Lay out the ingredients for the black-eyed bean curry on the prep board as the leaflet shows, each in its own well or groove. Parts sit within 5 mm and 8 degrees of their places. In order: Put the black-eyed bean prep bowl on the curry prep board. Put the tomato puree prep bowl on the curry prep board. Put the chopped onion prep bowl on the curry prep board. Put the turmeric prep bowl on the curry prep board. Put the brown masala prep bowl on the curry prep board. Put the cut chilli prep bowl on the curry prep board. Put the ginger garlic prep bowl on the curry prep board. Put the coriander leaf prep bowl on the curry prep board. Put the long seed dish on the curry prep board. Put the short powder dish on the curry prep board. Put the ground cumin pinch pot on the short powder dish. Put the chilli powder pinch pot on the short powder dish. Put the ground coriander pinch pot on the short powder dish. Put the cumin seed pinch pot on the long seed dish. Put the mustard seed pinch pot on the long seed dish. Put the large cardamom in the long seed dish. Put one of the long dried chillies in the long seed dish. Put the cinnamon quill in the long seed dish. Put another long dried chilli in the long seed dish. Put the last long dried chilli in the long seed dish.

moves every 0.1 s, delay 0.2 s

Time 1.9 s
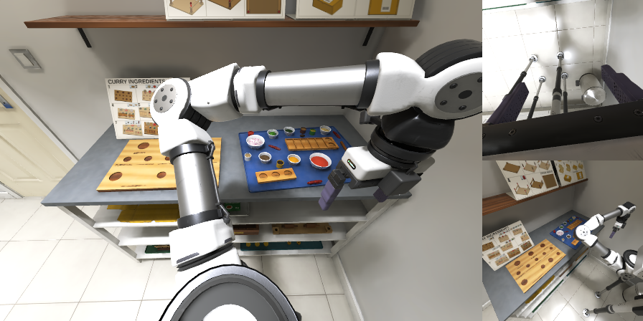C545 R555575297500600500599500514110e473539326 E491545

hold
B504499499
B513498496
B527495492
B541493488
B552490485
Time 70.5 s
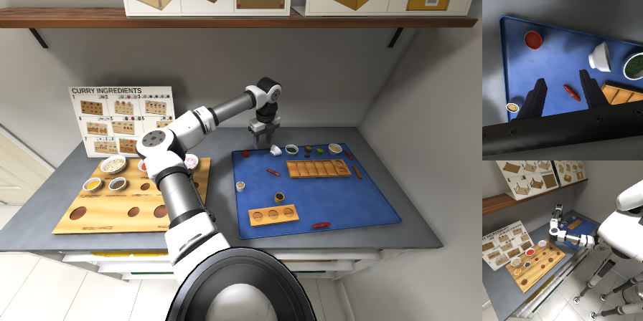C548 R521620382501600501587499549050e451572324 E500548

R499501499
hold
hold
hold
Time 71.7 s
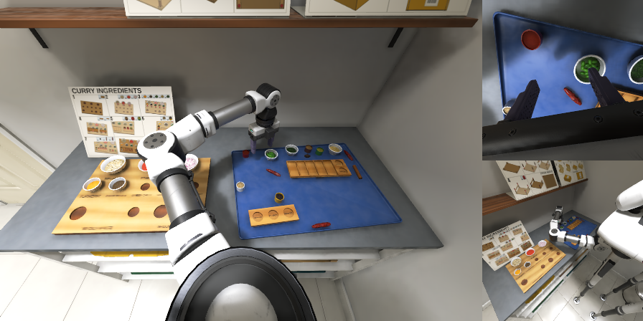C548 R525626382500600500587500550074e454575327 E500548

R510503503
hold
hold
hold
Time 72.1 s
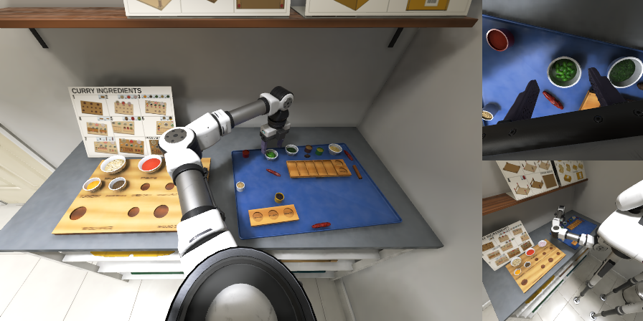C548 R535629385500600500587500550074e463576331 E500548

R500510500
R501521500500501500500
R501525500
R501521500
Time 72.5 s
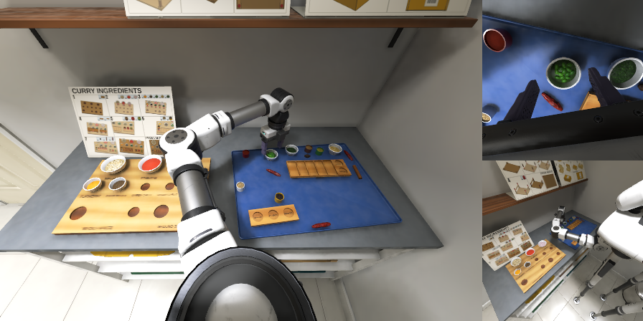C548 R535632385500600500587500550074e462576331 E500548

R500513500
hold
hold
R500499500500500500477
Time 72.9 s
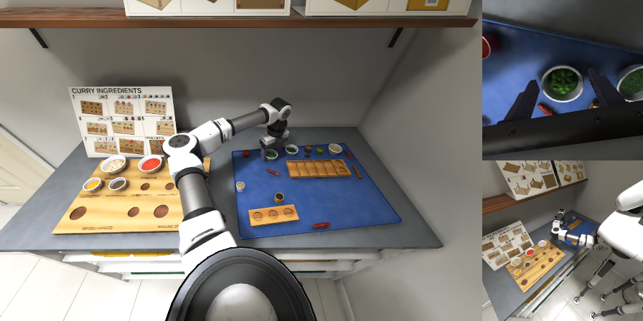C548 R535639385500600500587500549074e463580331 E500548

hold
R500500500
hold
hold
hold
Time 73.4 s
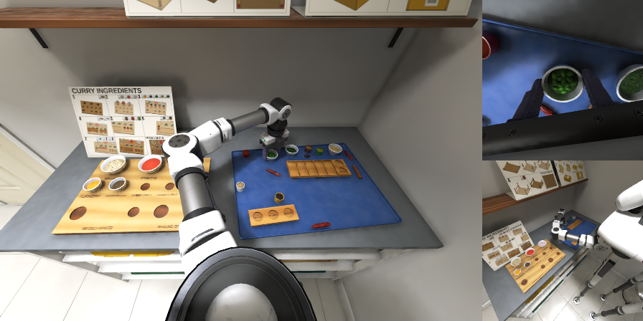C548 R535639385500600500587500549057e463580331 E500548

R500500500500500500492
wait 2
R500490500
R499479500
R496465499
R490459496e492482496
R474465492e479487489
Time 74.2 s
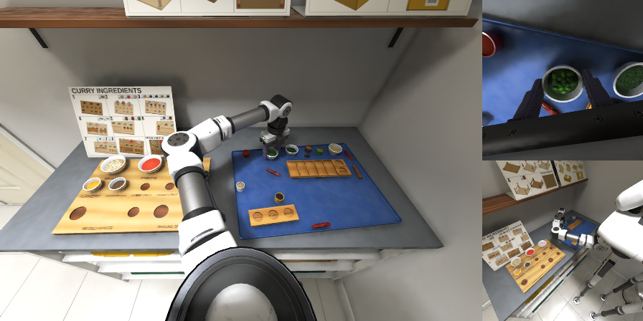C548 R535635385500600500587500549056e463578331 E500548

R458478487
R449490485
R447496484
R447500483500499500500
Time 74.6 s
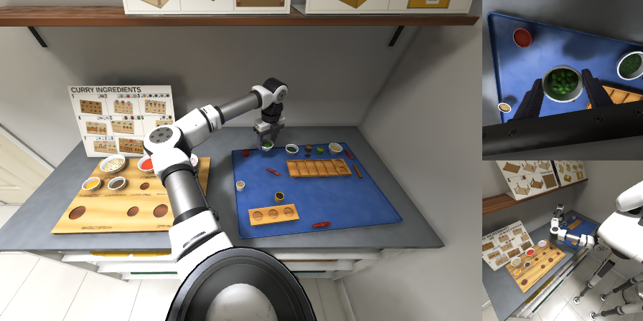C548 R525621382500600500587500549056e454572326 E500548

R446500483
R446500483
R446500483499500500500
R446500483
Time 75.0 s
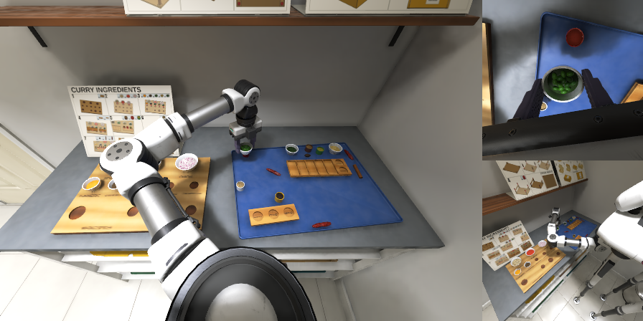C548 R503620375500600501587500550056e437572313 E500548

R446500483499499500504
R446500483
R446500483e479506463
R446500483
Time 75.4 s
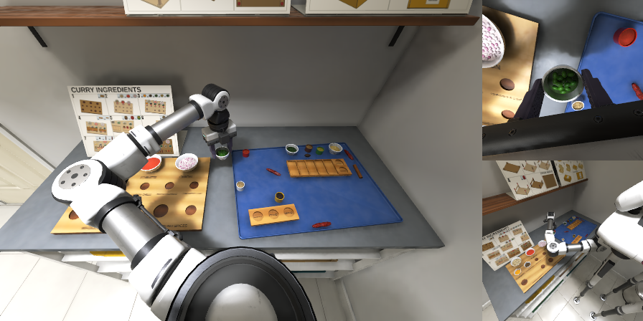C548 R481620368500600500586500550055e424572298 E500548

R447501483
R447501483
R446502483
R446502483
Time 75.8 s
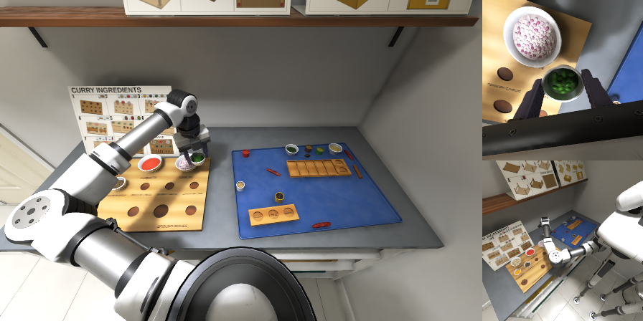C548 R458620361500600500586500551056e416575282 E500548

R446503483
R447504483
R447504483
R449504483500499500500
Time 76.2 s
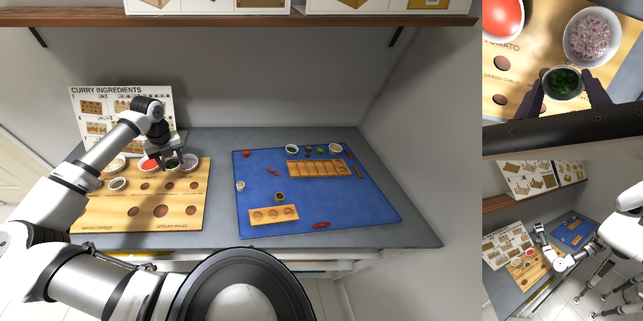C548 R436621355500600500586500551056e412575268 E500548

R453504485
R464503488
R476502492
R488501496
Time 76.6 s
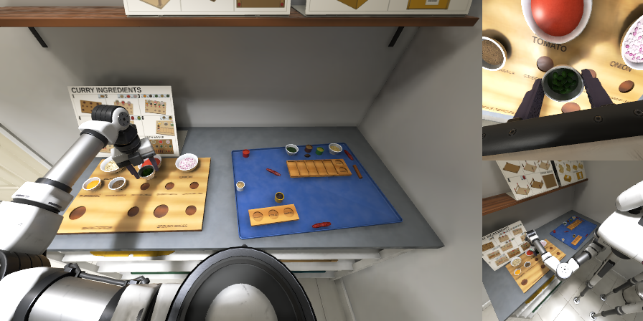C548 R414623348501600500586500551056e410576258 E500548

hold
R499500500
R500500500
R500501500
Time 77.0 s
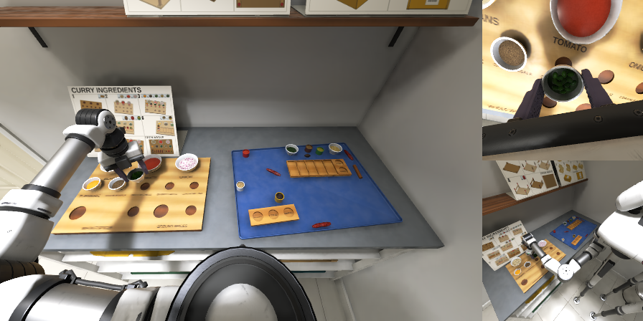C548 R408624346500600500586500551056e410576256 E500548

R502509500
R502519499e500512501
R502525499e501517499
R501525500500500500500
R500520500
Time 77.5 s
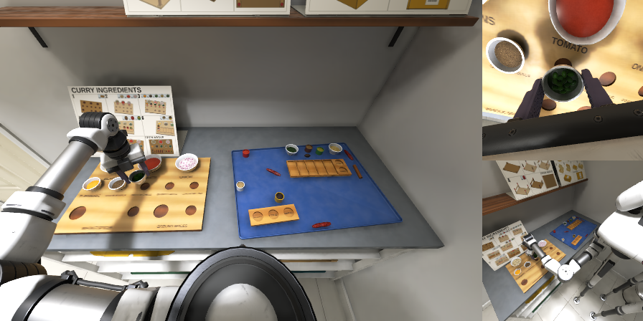C548 R408627346500600500586500551056e410578256 E500548

R500515500
R500506500
hold
hold
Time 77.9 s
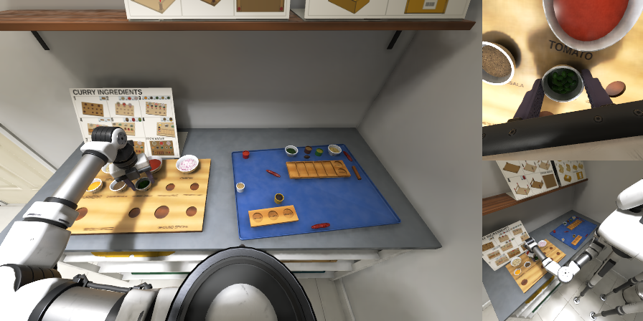C548 R408638346500600500586500551056e411585256 E500548

R500500500500500500513
hold
hold
hold
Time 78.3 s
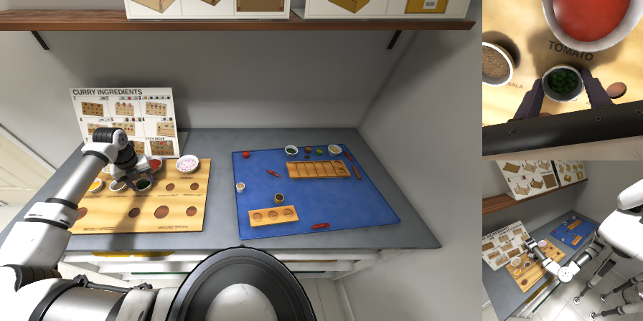C548 R408638346500600500586500551056e411585256 E500548

hold
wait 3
R501490500
R505479501
R518473505500502501500
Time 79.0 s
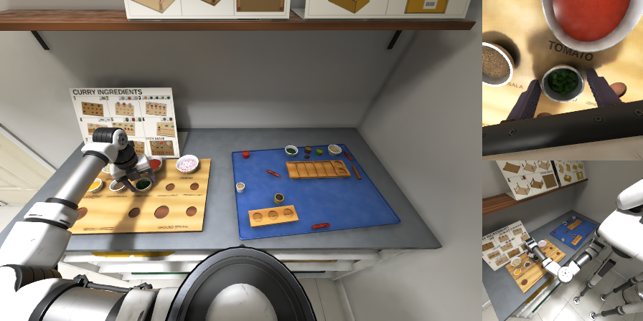C548 R408638346500600500586500551069e411585256 E500548

R533474509500503501500
R546483512501504501500
R553493514501504500500
R556499514501504500500
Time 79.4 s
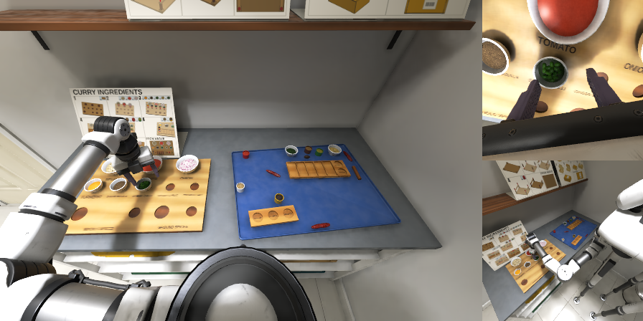C548 R416629348499600500587501549069e411580258 E500548

R556500514501504500500e505504526
R556500514501505500500
R557500514501505500500
R557501514501504500500
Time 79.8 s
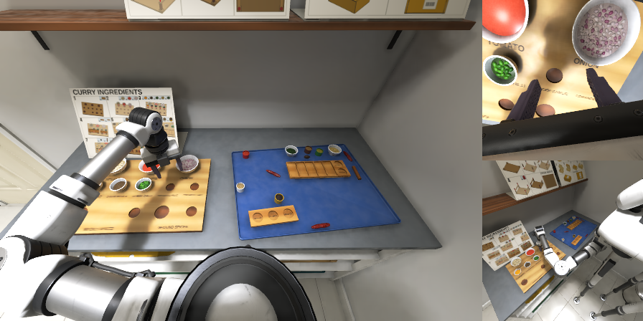C548 R438627353498600501590501544069e412580266 E500548

R556500514502504500500
R556500514502504500500
R557500514501505500500
R557500515501505500500e520501541
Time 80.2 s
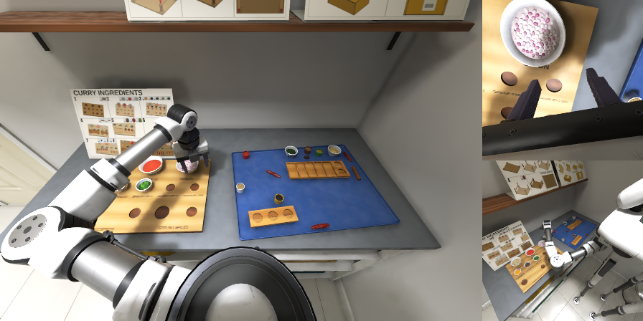C548 R462628358498600503592501539069e416580280 E500548

R556500515501504500500e523502541
R556500514502504500500
R556499514502504500500
R557500514502505500500
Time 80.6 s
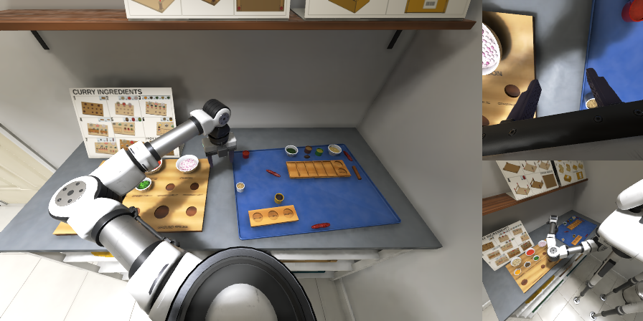C548 R485627364498600505595501532069e424579297 E500548

R557500514501505500500
R556501513501504500500
R556501513501504500500e541501535
R556501514502504500500
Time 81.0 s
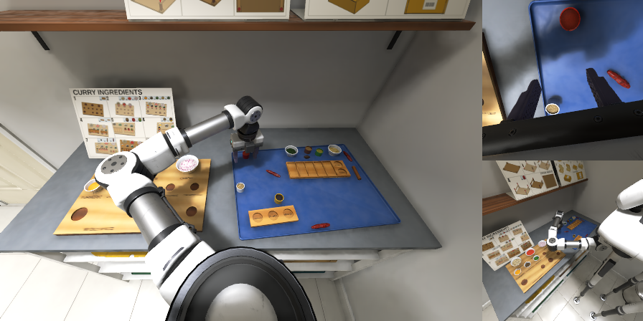C548 R509627370498600507596500526069e437578313 E500548

R557501514502505500500
R556500514502505500500
R556501513502505500500
R556502513502504500500
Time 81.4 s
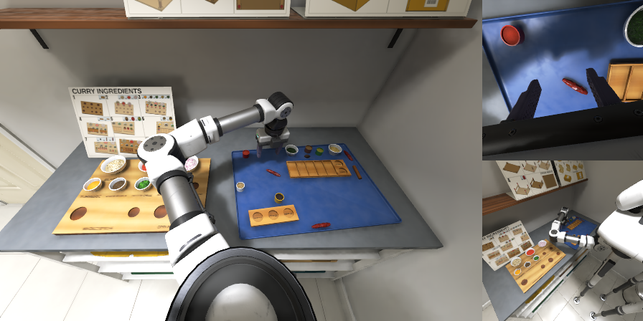C548 R532627375498600509598500520069e454576327 E500548

R556502514502504500500
R556502514501504500500
R556503513501505500500e554502512
R556503513502505500500e554503509
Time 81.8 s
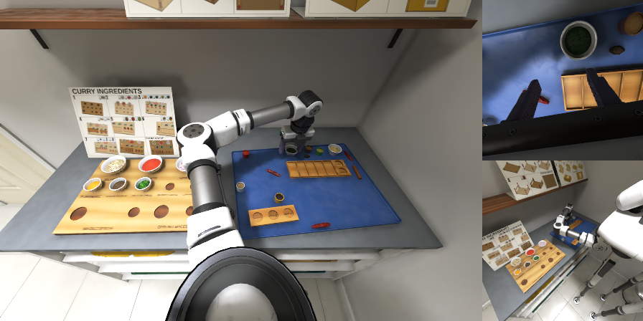C548 R556627381498599511599501514069e475575336 E500548

R556504514502504500500
R556504514502504500500
R556504513502504500500
R554503513502504499500
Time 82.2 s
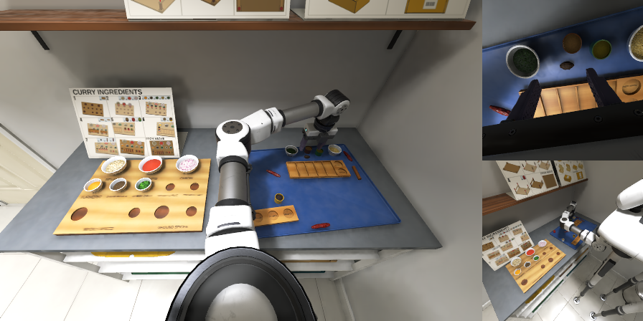C548 R579629386498599513600501508069e499576339 E500548

R549503512502504499500
R538502510502504500500
R526502507
R512501504
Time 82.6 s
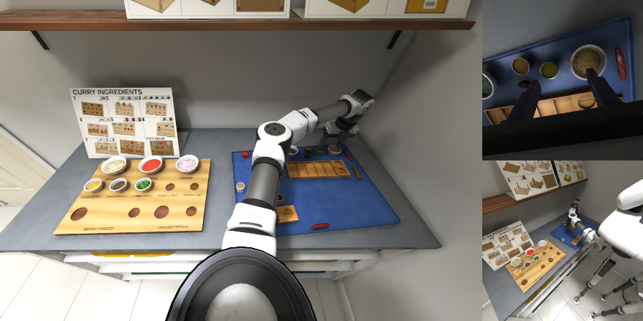C548 R602630391499599514600500502069e525576336 E500548

hold
R500500501
R500500501
hold
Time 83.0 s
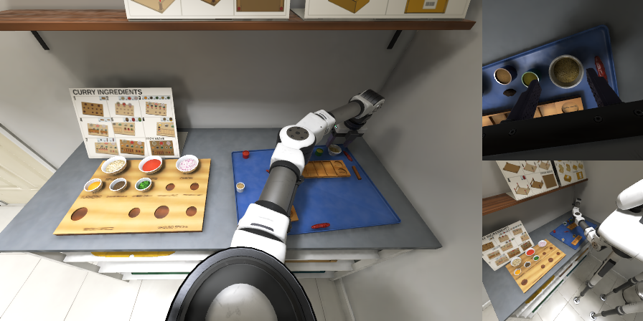C548 R609631393500599515600500500069e535575333 E500548

hold
hold
R503504503500501499505
R505508505
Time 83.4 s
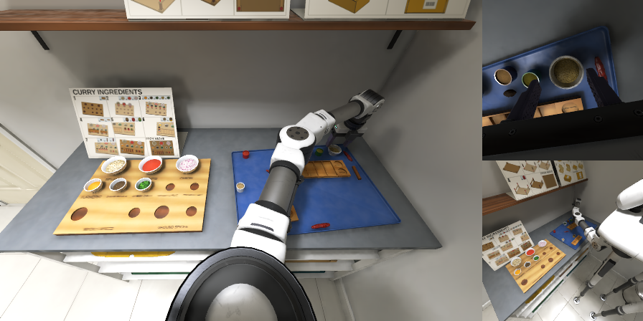C548 R609631393500599516600500500069e535575332 E500548

R505515503
R502519501
R500518500
R500513500
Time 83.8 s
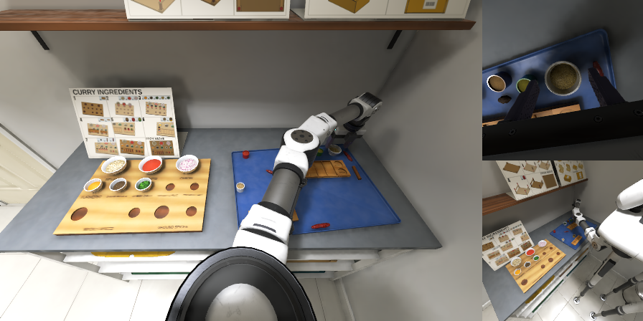C548 R610635394501599515600499499074e537577331 E500548

R500507500
R500503500
hold
R500500500500500500477
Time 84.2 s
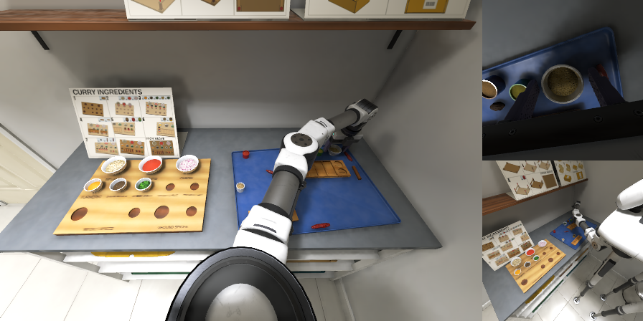C548 R610640394501599516600499499074e538580331 E500548

hold
hold
hold
hold
hold
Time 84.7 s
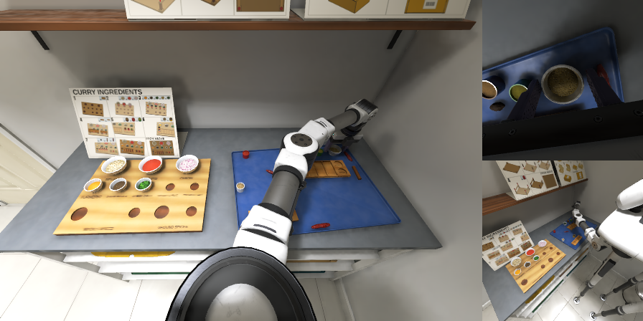C548 R610640394501599516600499499061e538580331 E500548

hold
R500500500500500500493
R500500500500500500504
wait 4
R500490500
R499478500
R494464499
R487458497500499500500
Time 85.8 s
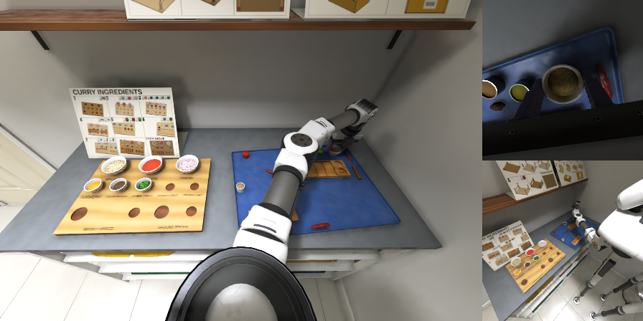C548 R610639394501599515600499499056e538579331 E500548

R471466493500498500500
R456481488499498500500
R446493486499498500500e432500515
R444497485499497500500e433504509
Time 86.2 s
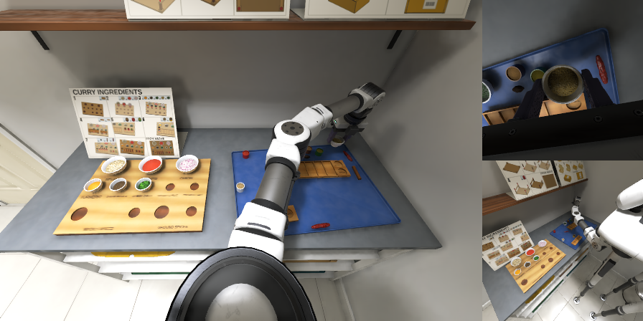C548 R605624393500599516600500500056e528572335 E500548

R445500485499497500500
R445500485499497500500
R444501484
R444500484499498500500
